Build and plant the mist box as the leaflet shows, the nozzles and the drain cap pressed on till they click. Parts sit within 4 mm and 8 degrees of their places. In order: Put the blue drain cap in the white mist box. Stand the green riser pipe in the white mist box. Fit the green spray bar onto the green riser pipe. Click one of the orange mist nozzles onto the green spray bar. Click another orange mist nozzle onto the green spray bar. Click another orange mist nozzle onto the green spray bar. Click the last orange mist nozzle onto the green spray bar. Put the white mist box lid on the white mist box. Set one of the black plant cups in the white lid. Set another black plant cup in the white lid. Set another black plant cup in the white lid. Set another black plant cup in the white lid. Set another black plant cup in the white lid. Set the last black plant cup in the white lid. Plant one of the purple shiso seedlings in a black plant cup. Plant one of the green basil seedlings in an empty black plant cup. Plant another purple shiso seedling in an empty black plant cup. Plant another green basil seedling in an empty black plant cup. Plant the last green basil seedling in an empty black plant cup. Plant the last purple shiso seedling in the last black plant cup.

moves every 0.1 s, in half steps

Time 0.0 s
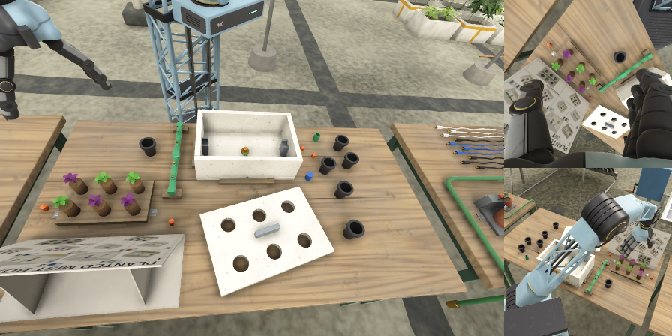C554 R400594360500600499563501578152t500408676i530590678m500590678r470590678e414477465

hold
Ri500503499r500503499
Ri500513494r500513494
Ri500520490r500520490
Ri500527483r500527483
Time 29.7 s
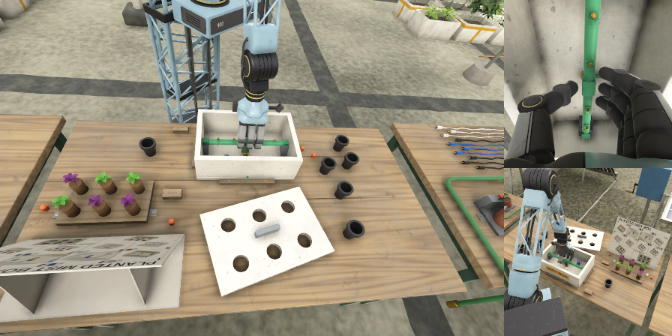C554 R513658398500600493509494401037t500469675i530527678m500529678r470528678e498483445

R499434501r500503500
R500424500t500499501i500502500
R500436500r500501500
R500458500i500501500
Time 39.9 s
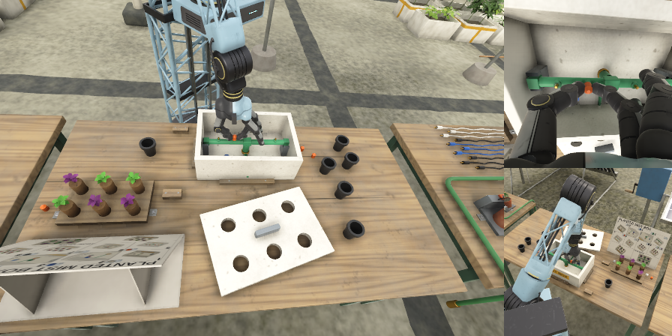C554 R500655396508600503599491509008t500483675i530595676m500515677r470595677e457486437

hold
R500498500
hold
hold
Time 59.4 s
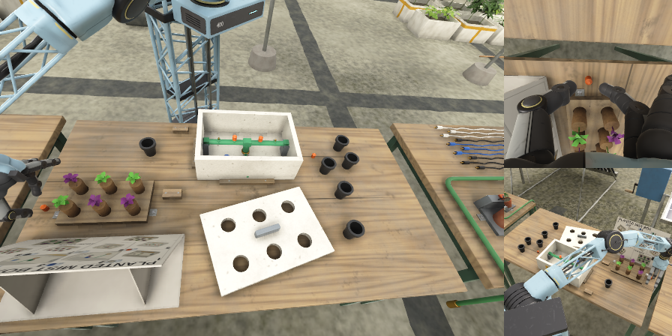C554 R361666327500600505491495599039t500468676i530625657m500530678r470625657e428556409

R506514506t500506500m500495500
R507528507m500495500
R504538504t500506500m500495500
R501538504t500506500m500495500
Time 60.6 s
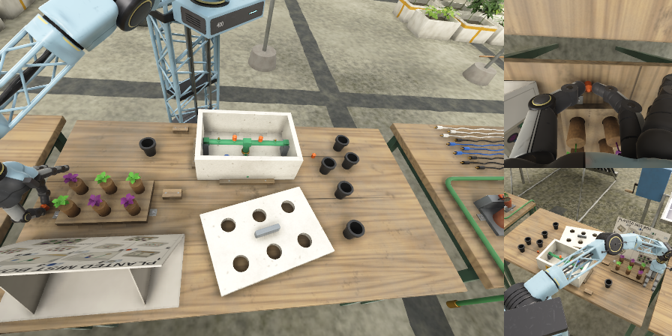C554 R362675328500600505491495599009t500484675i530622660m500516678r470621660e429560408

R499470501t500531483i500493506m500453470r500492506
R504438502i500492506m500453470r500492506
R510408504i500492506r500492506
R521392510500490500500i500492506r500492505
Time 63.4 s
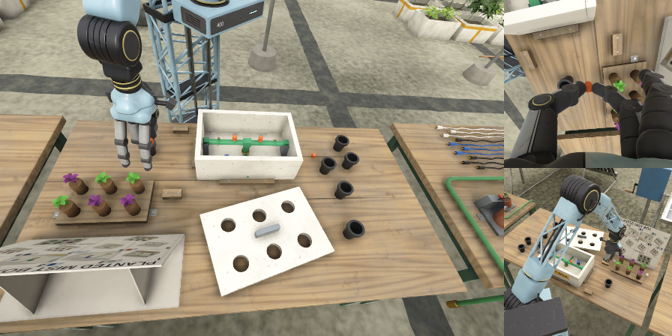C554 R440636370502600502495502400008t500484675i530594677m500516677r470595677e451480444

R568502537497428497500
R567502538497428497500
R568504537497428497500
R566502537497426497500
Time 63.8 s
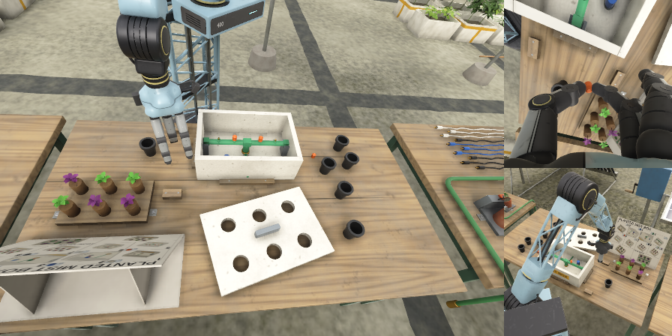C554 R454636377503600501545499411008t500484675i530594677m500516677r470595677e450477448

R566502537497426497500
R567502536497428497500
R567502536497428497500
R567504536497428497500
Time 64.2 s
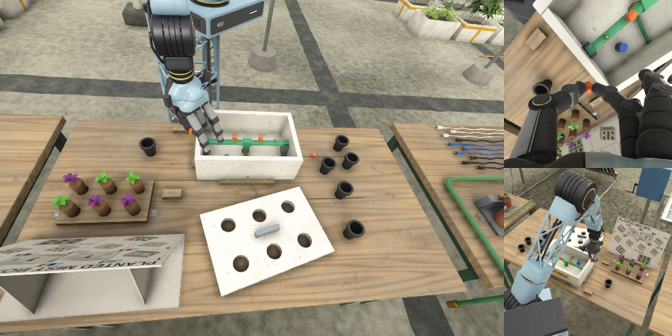C554 R467637384504600500584497446008t500484675i530594677m500516677r470595677e450474451

R567504536497428497500
R566508537497428497500
R564512535497428497500e493504496
R559524533499440499500e498512486
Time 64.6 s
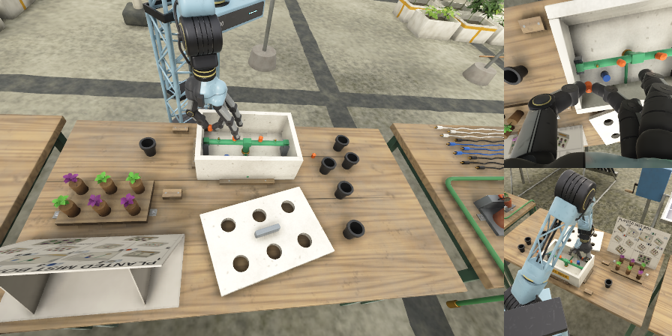C554 R481639392505600500600495494008t500484675i530594677m500516677r470595677e450474451

R549538528499458499500e509520475
R534544518499476499500
R517538509
R503524503
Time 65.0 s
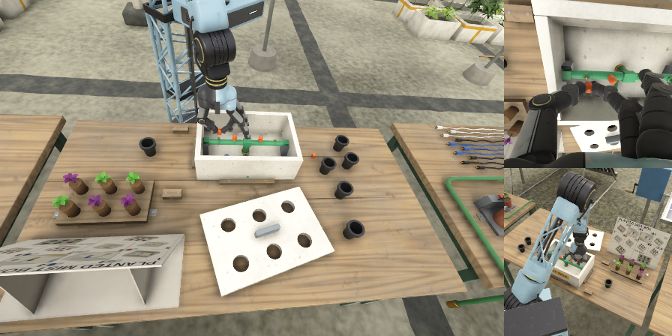C554 R487647395505600500599495509008t500484675i530594677m500516677r470595677e453478446

R499510501
hold
R500500500
hold
R499506501503500500500
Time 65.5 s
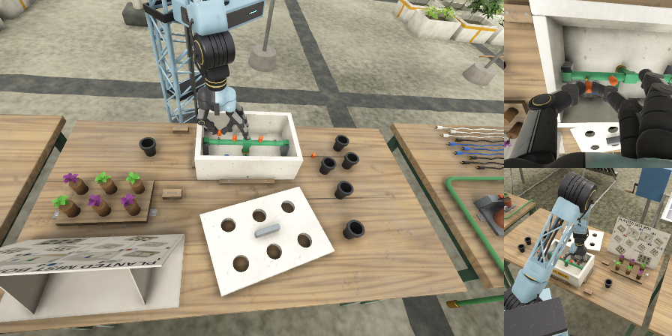C554 R487648395505600500599495509008t500484675i530594677m500516677r470595677e453479445

R497514503506500500500
R497522503506500500500
R497522500
R500522500
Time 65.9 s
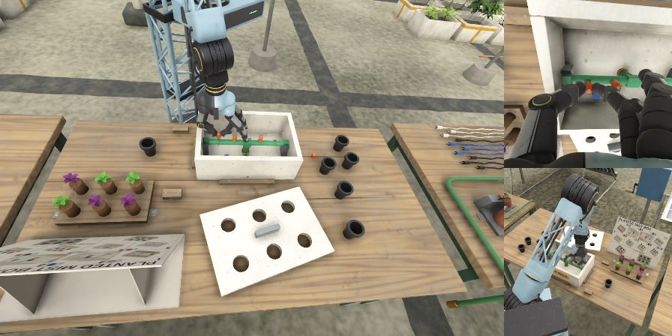C554 R486651395505600504599495509008t500484675i530594677m500516677r470595677e452482442

R500520500
R500520500
R500522500
R500522500
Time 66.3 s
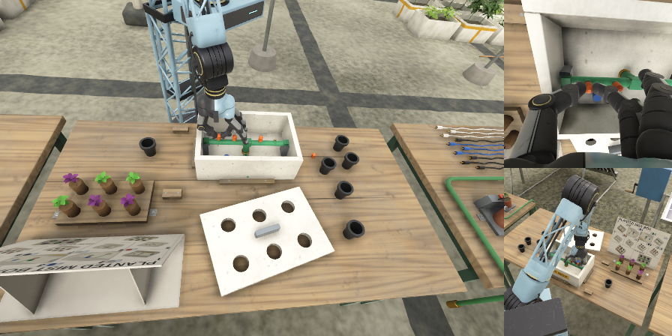C554 R486654395505600503599495509008t500485674i530594677m500517677r470595677e453484440

hold
R500510500
R500506500
R500504500
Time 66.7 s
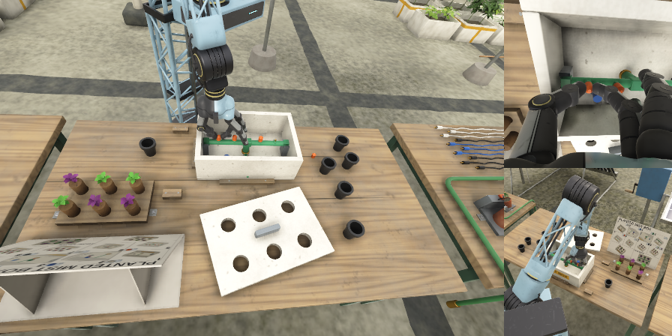C554 R486655395505600503599495509008t500485674i530594677m500517677r470595677e453484439

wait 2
R500502500t500516493m500474488
Rt500501500m500499500
Rt500499500m500500501
Rm500499500
Rt500500499m500499499
Rt500499499m500500499
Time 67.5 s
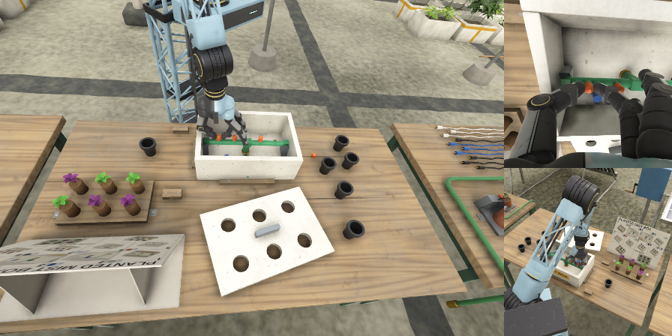C554 R486655395505600504599495509013t500483675i530594677m500519678r470595677e453484439

Rt500495500i500502499m500504499r500502499
R500496500t500489501i500516491m500508500r500516491
R503478500t500485501i500517491m500512500r500519489
R507456502500498500500t500489501i500516490m500508500r500519488
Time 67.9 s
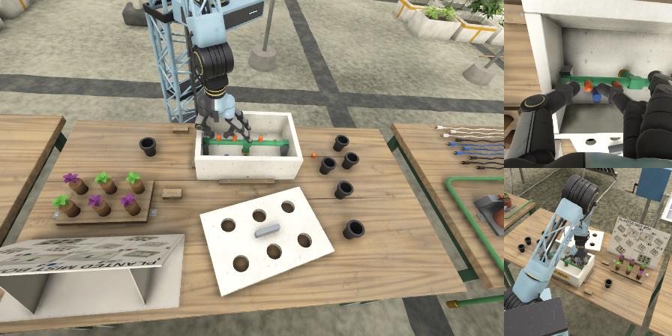C554 R486652395505600503599495509034t500471675i530609669m500528678r470610668e453483440

R535440502500488500500i500516489m500504500r500515489
R571438504499478499500i500513490r500511492
R605450505500468500500r500507494
R621464509500462500500i500503497
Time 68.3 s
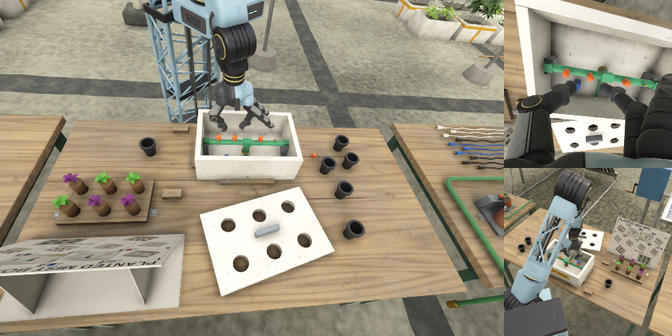C554 R502641396505600504596495526039t500468676i530622660m500530678r470623658e456477446

R630476509500460500500i500504497
R631482510499460499500i500504496r500501499
R630482509499460499500i500502498
R631484507499460499500i500501499
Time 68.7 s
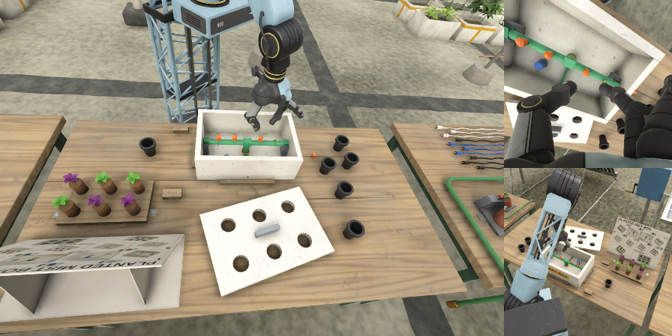C554 R528637398503600504585495552039t500468676i530625657m500530678r470624657e468479444

R630488509499460499500
R631492510499460499500
R631500510499458499500
R631510507499460499500e562548463
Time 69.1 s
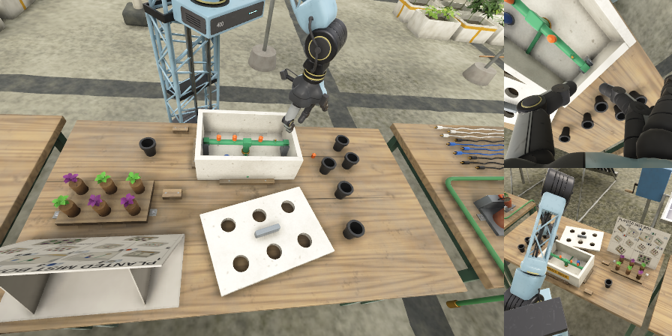C554 R555636400502600504566495575039t500468676i530625657m500530678r470624657e481484440

R627532509500460497500e566562459
R616552508500462497500e573570458
R596578508499466499500e575578459
R575596506499474499500
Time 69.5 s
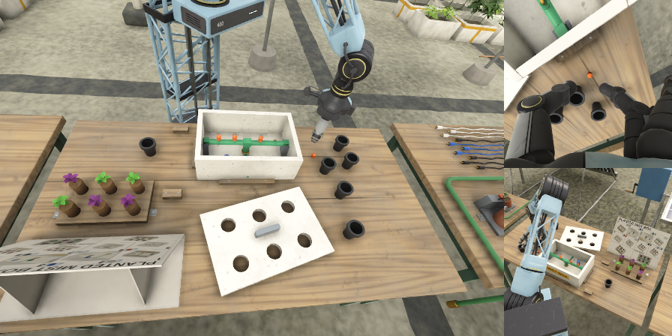C554 R578648401501600505545495589039t500468676i530625657m500530678r470624657e495498431

R545602504499486499500
R523592501
R506566500
R499542501
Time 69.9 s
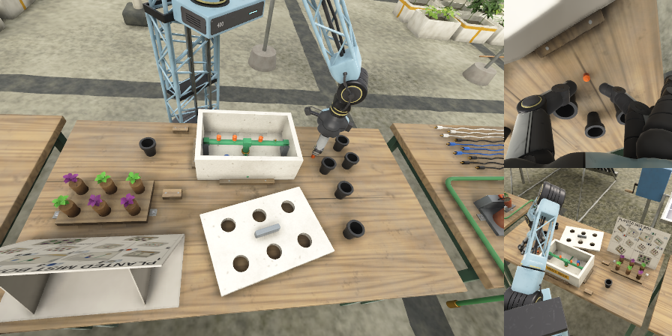C554 R583664401501600505542495591039t500468676i530625657m500530678r470624657e505512425

R497518500
hold
R499500499
hold
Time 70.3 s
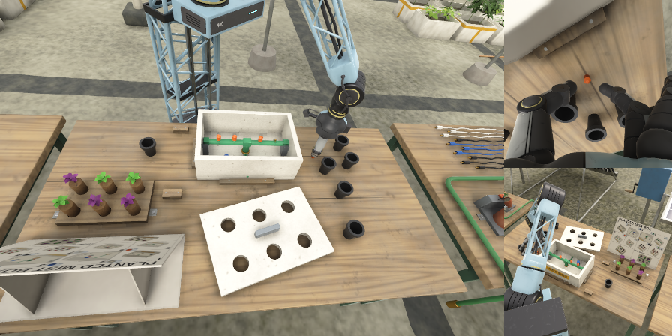C554 R582666401502600505542495591039t500468676i530625657m500530678r470624657e506513425

hold
hold
R501510501t500503500m500497500
R503524500t500505500m500496500
R504538499m500496500
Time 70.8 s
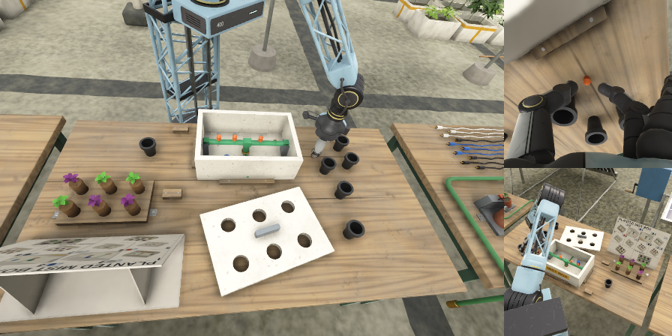C554 R583669401502600505542495591033t500471676i530625657m500527678r470624657e507515425

R503542500t500505500m500496500
R501534501t500505500m500496500
R501522501t500505500m500496500
R500510500t500505500m500496500
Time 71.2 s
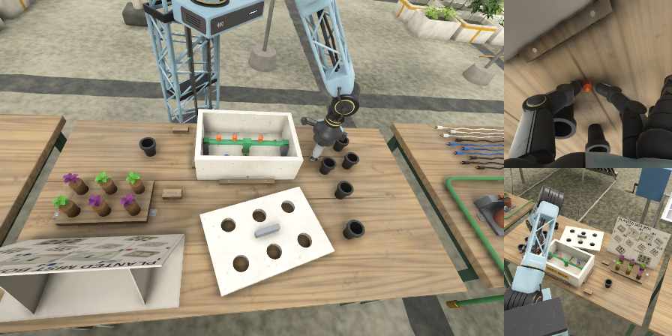C554 R583675401502600505542495591023t500476676i530625657m500523678r470624657e509519423

Rt500505500m500496500
Rt500504500m500496500
Rt500504500m500496500
R500500500t500504500m500496500
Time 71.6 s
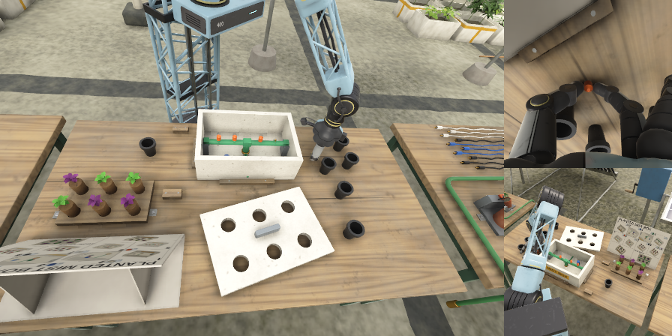C554 R583675401502600505542495591014t500481676i530625657m500519678r470624657e509520423

R500498500t500504500m500496500
R500480500t500505498i500499501m500491497r500499501
R499456501500502500500t500517492i500494505m500473487r500494505
R494430500500518500500t500528485i500493506m500458475r500493506
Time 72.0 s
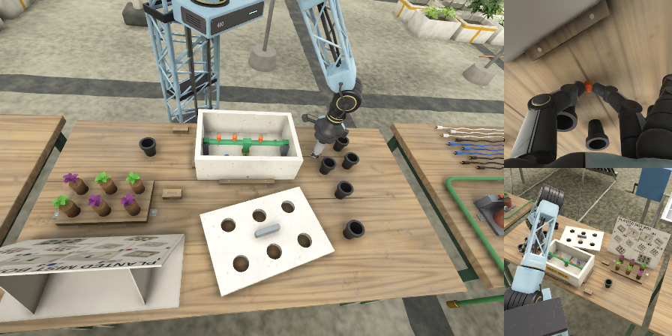C554 R583670401502600504543495590010t500483675i530621660m500516677r470621660e508517424

R492420500500538503500t500530483i500492506m500455471r500492506
R490432498501558504500t500530483i500492506m500454471r500492506e495444532
R490452501501572504500i500492506r500492506e506454533
R489466500500578506500t500529484i500492505r500492505e513460534
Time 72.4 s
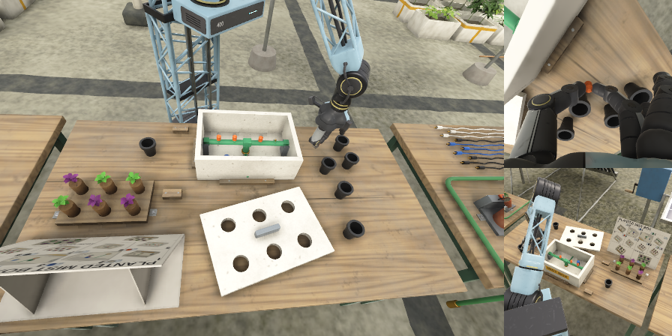C554 R581657401502600504577496564008t500485674i530612667m500516677r470612667e507505431

R490466498500578506500i500492505r500492505
R487468498500578506500i500492505r500492505
R484468498500578506500i500492505r500492505
R482470498500576506500i500492504r500492504
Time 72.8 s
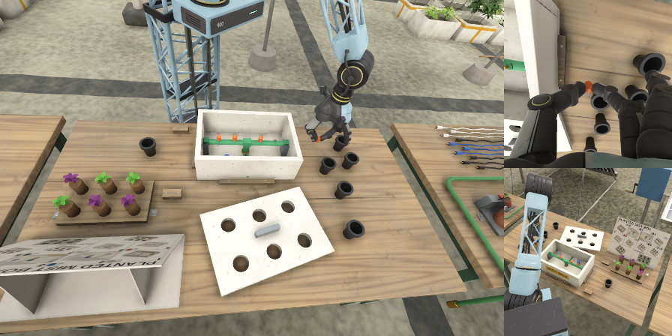C554 R578651401500600503599499513008t500485674i530602673m500516677r470602673e510497438

R480472500498576504500r500493503
R477474499498578504500i500496502r500495502
R477474499498578504500i500496502r500497502
R473476501498578504500
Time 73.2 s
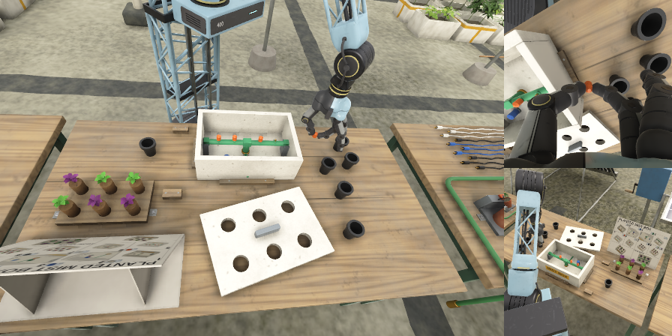C554 R573645401500600503591501459008t500485674i530596676m500516677r470596676e513490446

R472480499498578504500
R470482498498578504500
R470484498498576504500
R469486499498576504500
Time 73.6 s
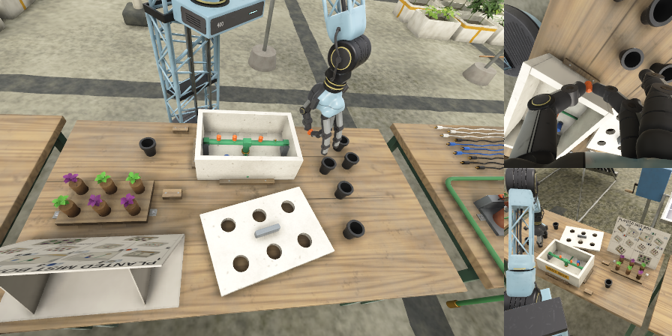C554 R567642401498600502556503417008t500485674i530595677m500516677r470595677e516485453

R466488499497578503500
R466492499496578504500
R466494499496578504500
R469494499497578503500
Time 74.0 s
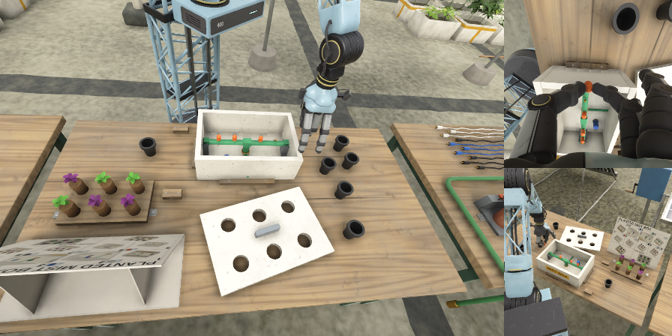C554 R561640401498600501503501400008t500485674i530595677m500516677r470595677e519482460

R466494499497578503500
R465496498497578503500e511492520
R466498499496576504500
R466498499496576504500
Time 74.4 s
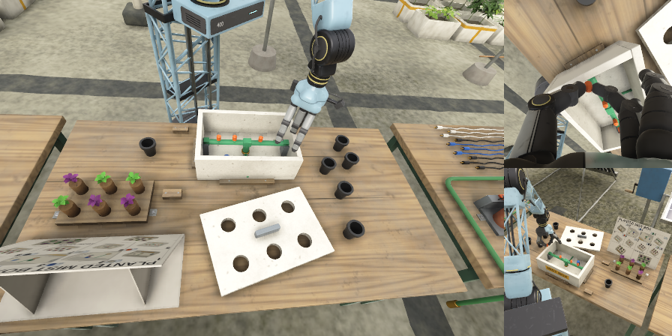C554 R553640400496600501450499413008t500485674i530595677m500516677r470595677e522481464

R466498499494578503500
R465498498496578501500
R465500498496578501500
R465502498496576501500
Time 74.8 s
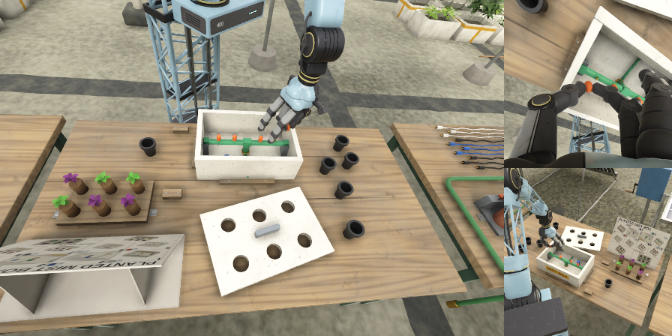C554 R546639400496600500412497453008t500485674i530595677m500516677r470595677e526480468

R465508501494572503500
R463520499496558501500
R465532498497542503500
R476538498499522501500
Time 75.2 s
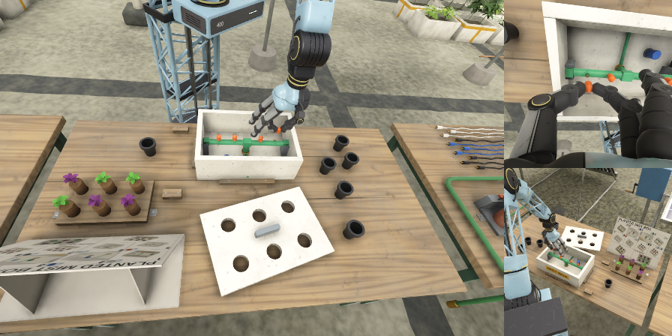C554 R539644400495600500401495490008t500485674i530595677m500516677r470595677e529482469

R493532501
R500518503500500500500
R500506500
hold
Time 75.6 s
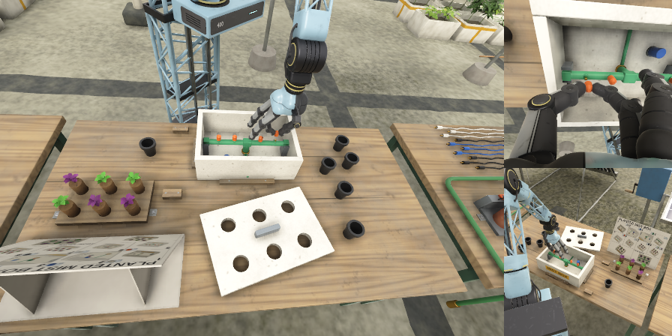C554 R539648400495600500401495491008t500485674i530595677m500516677r470595677e531485467

hold
R506510500501500501500
R508520500504500504500
R507528502
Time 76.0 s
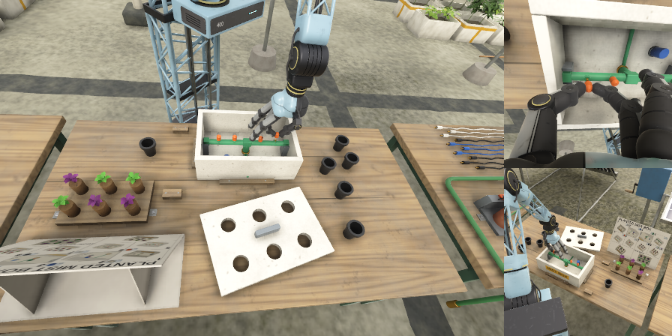C554 R540650400493600501401493491008t500485674i530595677m500516677r470595677e533487466

R503526500
R500522500
R500520500t500528485m500454470
R500520500
